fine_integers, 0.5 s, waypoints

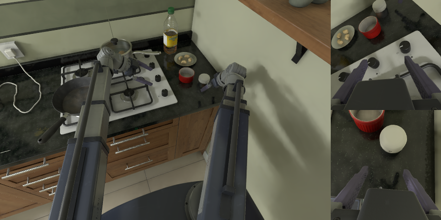R 549 -457 48, 50 1 -86, 1 -100 0, 76. L 689 -171 96, -5 -75 -66, -92 28 -25, 80. Camera 30 -25 707, 56 -20 -80, -33 -94 0
54904,-45658,4771,-30309,-151,-8161,7593,68901,-17106,9628,13641,-20782,8978,8000

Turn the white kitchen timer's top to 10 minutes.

55612,-45800,8652,-28813,-653,-12010,7593,68902,-17108,9631,13648,-20792,8965,8000
